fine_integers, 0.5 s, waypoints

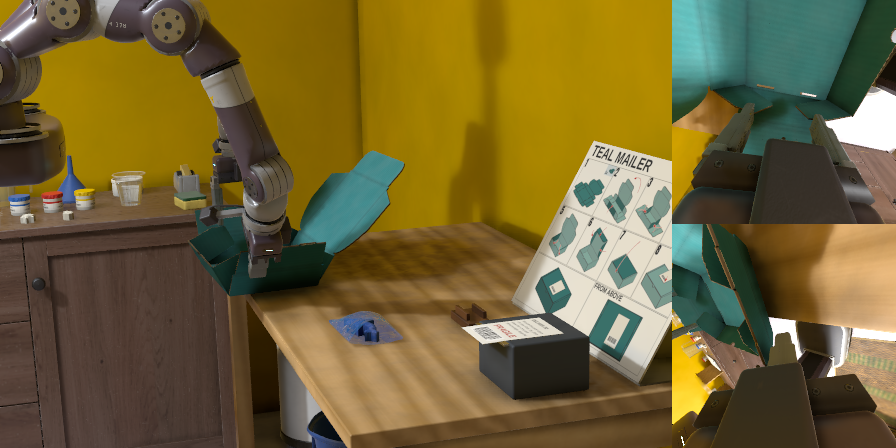R 455 -215 849, 0 61 -79, 1 -79 -61, 0. L 490 123 874, 1 1 -100, -100 -6 -1, 82. Base. Camera 132 -2035 1322, 24 95 -21, 97 -25 -4
45495,-21533,84942,-24875,-111,-9,0,49044,12333,87362,-22734,21513,-74,8155,0,0,0

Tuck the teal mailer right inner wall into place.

45613,-21526,84857,-24878,-105,11,45,48848,12273,85382,-22770,21556,-38,5406,6,2,2
